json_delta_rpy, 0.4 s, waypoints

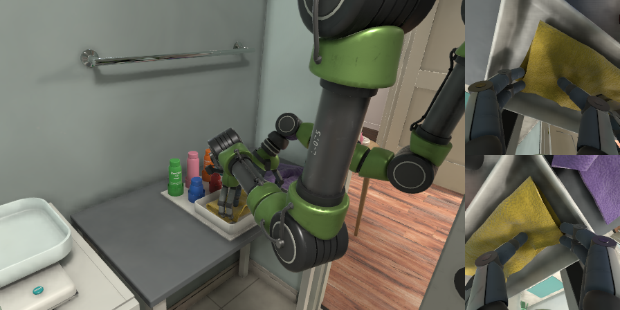R 496 -45 35, -1 -2 -100, -46 -89 2, 51, tips 0 -33 146, 12 35 146, -12 35 146. L 475 92 34, -1 1 -100, 54 -84 -1, 51, tips 0 33 146, 12 -36 146, -12 -35 146. Base. Camera -176 597 581, 72 -55 -41, -59 -81 5

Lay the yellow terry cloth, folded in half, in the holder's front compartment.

{"right": {"position": {"x": -0.4, "y": -6.5, "z": 3.0}, "rotation": {"roll": -0.1, "pitch": 0.0, "yaw": 0.0}, "grip": 0.18, "thumb": {"thumb_x": 0.0, "thumb_y": 13.6, "thumb_z": -3.3}, "index": {"index_x": 0.0, "index_y": -14.3, "index_z": -0.9}, "middle": {"middle_x": 0.0, "middle_y": -14.3, "middle_z": -1.0}}, "left": {"position": {"x": -1.5, "y": 6.9, "z": 3.1}, "rotation": {"roll": 0.1, "pitch": 0.0, "yaw": 0.0}, "grip": 0.19, "thumb": {"thumb_x": 0.0, "thumb_y": -13.9, "thumb_z": -3.1}, "index": {"index_x": 0.0, "index_y": 13.9, "index_z": -1.0}, "middle": {"middle_x": 0.0, "middle_y": 12.6, "middle_z": -1.0}}}
